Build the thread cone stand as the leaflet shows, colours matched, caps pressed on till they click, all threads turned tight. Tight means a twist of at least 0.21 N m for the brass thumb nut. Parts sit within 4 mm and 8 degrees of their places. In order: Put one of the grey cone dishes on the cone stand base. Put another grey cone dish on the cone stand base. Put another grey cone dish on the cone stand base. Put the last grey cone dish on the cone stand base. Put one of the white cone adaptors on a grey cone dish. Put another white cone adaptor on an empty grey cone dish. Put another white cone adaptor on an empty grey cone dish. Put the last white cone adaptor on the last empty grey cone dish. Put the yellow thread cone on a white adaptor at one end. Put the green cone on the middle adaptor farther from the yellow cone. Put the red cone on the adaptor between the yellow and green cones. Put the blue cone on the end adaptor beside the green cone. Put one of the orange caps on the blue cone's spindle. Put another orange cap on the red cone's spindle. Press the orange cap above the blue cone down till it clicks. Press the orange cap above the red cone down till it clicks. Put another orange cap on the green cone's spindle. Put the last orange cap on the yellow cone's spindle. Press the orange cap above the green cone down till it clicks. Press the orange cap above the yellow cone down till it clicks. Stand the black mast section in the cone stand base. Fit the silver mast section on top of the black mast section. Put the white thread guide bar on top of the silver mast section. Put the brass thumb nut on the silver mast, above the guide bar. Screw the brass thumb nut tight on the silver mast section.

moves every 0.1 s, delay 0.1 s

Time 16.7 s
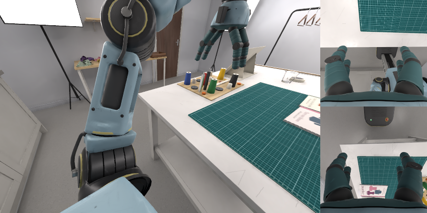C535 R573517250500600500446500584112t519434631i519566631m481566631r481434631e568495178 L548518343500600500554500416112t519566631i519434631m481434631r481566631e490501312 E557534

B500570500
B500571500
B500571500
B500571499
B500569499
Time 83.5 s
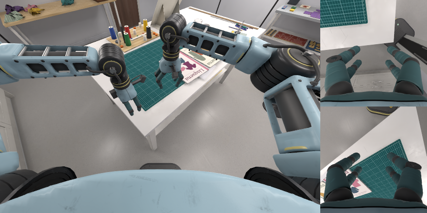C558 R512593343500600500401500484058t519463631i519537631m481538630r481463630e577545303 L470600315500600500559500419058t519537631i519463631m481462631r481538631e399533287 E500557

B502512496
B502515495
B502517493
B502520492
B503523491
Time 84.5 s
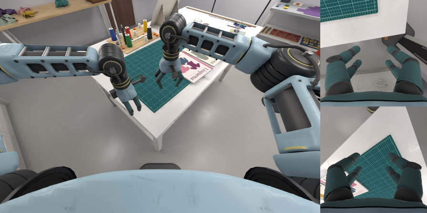C558 R512593342500600500401500484058t519463631i519537631m481538630r481463630e577545303 L470600315500600500559500419058t519537631i519463631m481462631r481538631e399533287 E500557

B505539485
B505542484
B505545483
B506547483
B507549482
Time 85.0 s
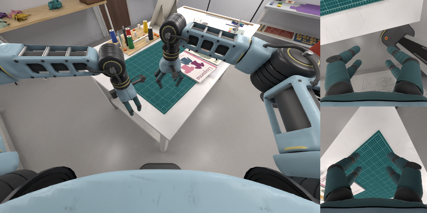C558 R512593342500600500401500484058t519463631i519537631m481538630r481463630e577545303 L470600315500600500559500419058t519537631i519463631m481462631r481538631e399533287 E500557

B507551481
B507553479
B507555479
B507557478
B508559478
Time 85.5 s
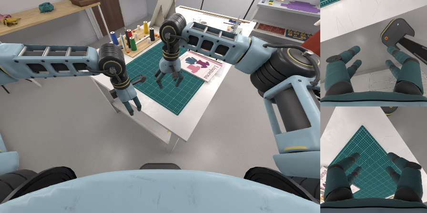C558 R512593342500600500401500484058t519463631i519537631m481538630r481463630e575545303 L470600315500600500559500419058t519537631i519463631m481462631r481538631e397533288 E500557

B508561477
B508563477
B508564476
B509565475
B509566475
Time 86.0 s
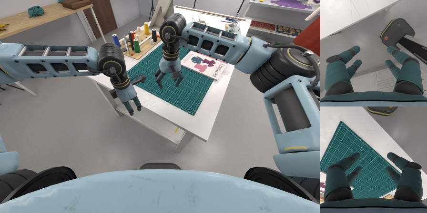C558 R512593343500600500401500484058t519463631i519537631m481538630r481463630e577545303 L470600315500600500559500419058t519537631i519463631m481462631r481538631e400533287 E500557

B510568475
B510569474
B510570473
B509570473
B509571473
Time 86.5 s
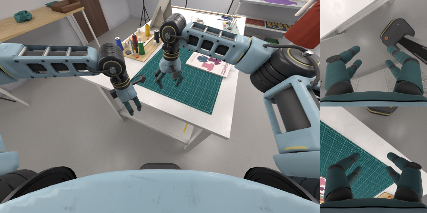C558 R512593343500600500401500484058t519463631i519537631m481538630r481463630e578545303 L470601315500600500559500419058t519537631i519463631m481462631r481538631e400533287 E500557

B510571473
B510572473
B510572473
B510572473
B510572473
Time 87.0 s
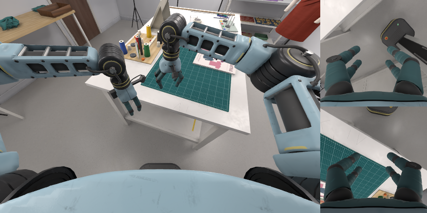C558 R512593343500600500401500484058t519463631i519537631m481538630r481463630e577545303 L470600315500600500559500419058t519537631i519463631m481462631r481538631e400533287 E500557

B510573473
B510572472
B510572473
B510571473
B509571473
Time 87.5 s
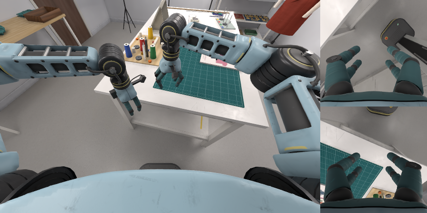C558 R512593343500600500401500484058t519463631i519537631m481538630r481463630e578545303 L470600315500600500559500419058t519537631i519463631m481462631r481538631e400533287 E500557

B509570473
B509569474
B510568475
B509567475
B509566475
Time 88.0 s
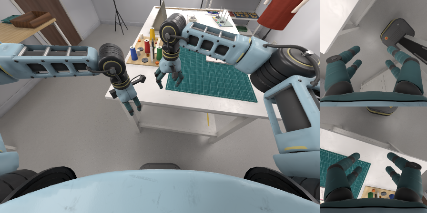C558 R512593343500600500401500484058t519463631i519537631m481538630r481463630e578545303 L470600315500600500559500419058t519537631i519463631m481462631r481538631e400533287 E500557

B509564475
B509563476
B508561477
B508560478
B508558478
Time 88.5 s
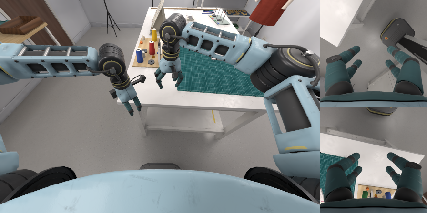C558 R512593342500600500401500484058t519463631i519537631m481538630r481463630e578545303 L470600315500600500559500419058t519537631i519463631m481462631r481538631e400533287 E500557

B507556478
B507554479
B507553481
B507550482
B506548482
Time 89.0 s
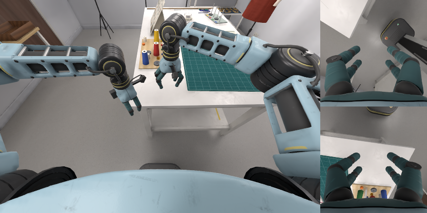C558 R512593342500600500401500484058t519463631i519537631m481538630r481463630e578545303 L470600315500600500559500419058t519537631i519463631m481462631r481538631e400533287 E500557

B506545482
B505543483
B505541485
B505539486
B505535487
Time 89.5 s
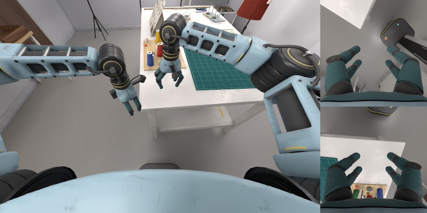C558 R512593342500600500401500484058t519463631i519537631m481538630r481463630e578545303 L470600315500600500559500419058t519537631i519463631m481462631r481538631e400533287 E500557

B504532487
B503530488
B503528490
B503525491
B503522492
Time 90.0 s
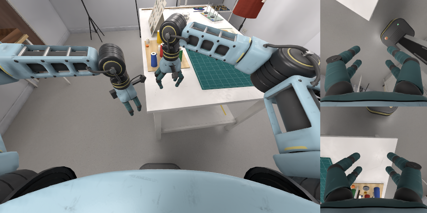C558 R512593342500600500401500484058t519463631i519537631m481538630r481463630e578545303 L470600315500600500559500419058t519537631i519463631m481462631r481538631e400533287 E500557

B502518493
B502515494
B501513495
B501510496
B501507498
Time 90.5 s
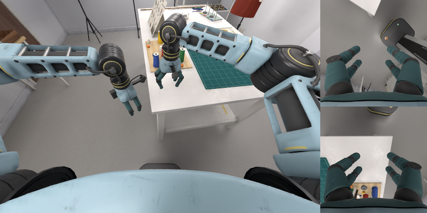C558 R512593342500600500401500484058t519463631i519537631m481538630r481463630e577545303 L470600315500600500559500419058t519537631i519463631m481462631r481538631e399533287 E500557

B501504499
B500502499
B501503496
B503508493
B506513488
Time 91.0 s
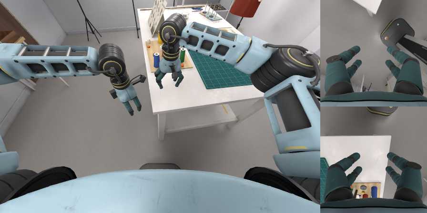C558 R512593342500600500401500484058t519463631i519537631m481538630r481463630e577545303 L470600315500600500559500419058t519537631i519463631m481462631r481538631e399533287 E500557

B508518484
B510522480
B512527477
B514531473
B515535469
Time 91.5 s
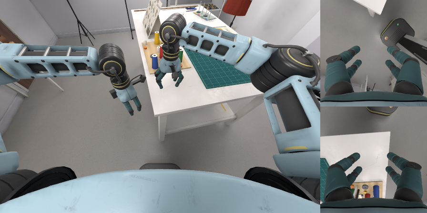C558 R512593343500600500401500484058t519463631i519537631m481538630r481463630e577545303 L470600315500600500559500419058t519537631i519463631m481462631r481538631e399533287 E500557

B517539466
B519543462
B521546459
B523549456
B525552453
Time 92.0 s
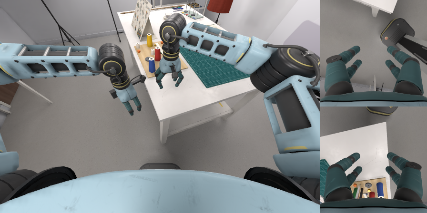C558 R512593343500600500401500484058t519463631i519537631m481538630r481463630e577545303 L470600315500600500559500419058t519537631i519463631m481462631r481538631e399533287 E500557

B526555450
B527558448
B528560446
B530563444
B531564442
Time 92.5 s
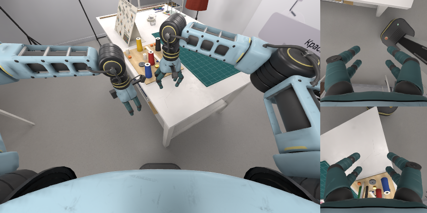C558 R512593343500600500401500484058t519463631i519537631m481538630r481463630e577545303 L470600315500600500559500419058t519537631i519463631m481462631r481538631e400533287 E500557

B531566441
B532567440
B533568439
B533568438
B533569438
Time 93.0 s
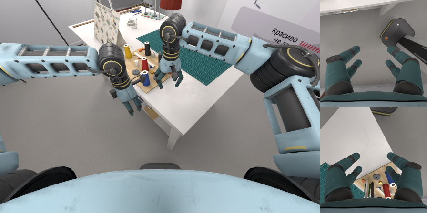C558 R512593343500600500401500484058t519463631i519537631m481538630r481463630e578545304 L470600315500600500559500419058t519537631i519463631m481462631r481538631e400533287 E500557

B533569438
B533569438
B533568438
B532567439
B532566440
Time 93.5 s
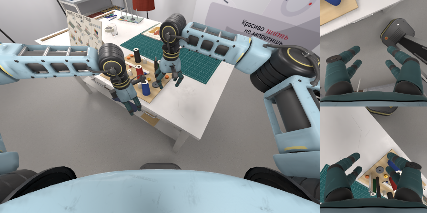C558 R512593343500600500401500484058t519463631i519537631m481538630r481463630e576545303 L470600315500600500559500419058t519537631i519463631m481462631r481538631e398533291 E500557

B531565442
B530563443
B529561445
B528559447
B526556450
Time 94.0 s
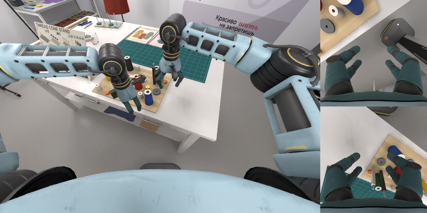C558 R512593343500600500401500484058t519463631i519537631m481538630r481463630e578545303 L470601315500600500559500419058t519537631i519463631m481462631r481538631e400533287 E500557

B524553452
B523551455
B522548458
B520544461
B518540464
